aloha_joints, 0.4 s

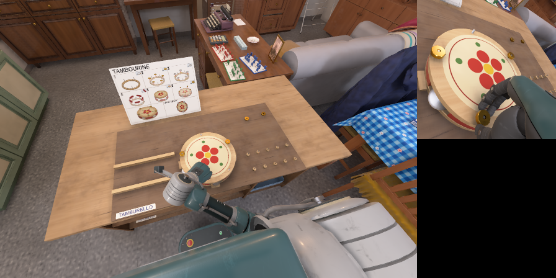R joints -2 9 -49 119 -35 -111 83, 339 -36 77, 0 0 -100, 69 -72 0, 20, tips 14 29 124, 24 65 125, 6 64 125, -10 44 56, -22 42 51. Torso joints 815. Base. Camera 118 -21 723, 52 -14 -84, -27 -96 0
[-0.034, 0.165, -0.850, 2.079, -0.605, -1.937, 1.441, 0.21, 0.014, 0.029, 0.124, 0.024, 0.065, 0.125, 0.006, 0.064, 0.125, -0.010, 0.044, 0.056, -0.022, 0.042, 0.051, 0.815, 0.000, 0.000, 0.000]

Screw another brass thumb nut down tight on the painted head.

[0.017, 0.500, -0.930, 2.246, -0.269, -1.543, 1.073, 0.30, 0.014, 0.025, 0.124, 0.024, 0.070, 0.125, 0.006, 0.068, 0.125, -0.010, 0.044, 0.055, -0.022, 0.041, 0.051, 0.815, 0.000, 0.000, 0.000]
